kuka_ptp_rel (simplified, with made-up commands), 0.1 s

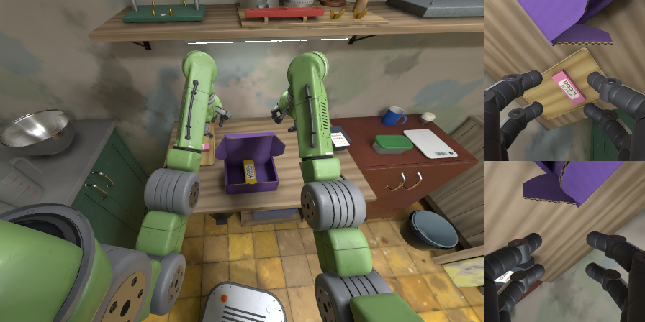R joints -17 28 71 27 40 -126 -1, 675 -36 269, 42 5 -91, 44 86 25, 44, tips 18 -30 147, 18 30 147, -18 31 146, -18 -30 147. L joints 2 13 86 28 55 -146 33, 611 236 245, 25 8 -97, -90 38 -20, 44, tips 19 30 146, 18 -30 147, -18 -30 146, -18 29 147. Torso joints 710. Base. Camera 110 16 692, 62 13 -77, 20 -98 0

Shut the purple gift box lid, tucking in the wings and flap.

R: PTP_REL {A1 0.46, A2 5.49, A3 -4.70, A4 -4.20, A5 1.24, A6 0.31, A7 1.84}
R: GRIP(43.7)
L: PTP_REL {A1 -0.33, A2 -0.03, A3 -0.41, A4 0.54, A5 0.07, A6 -0.21, A7 0.45}
L: GRIP(43.9)
SET_torso({t1 -2.9})
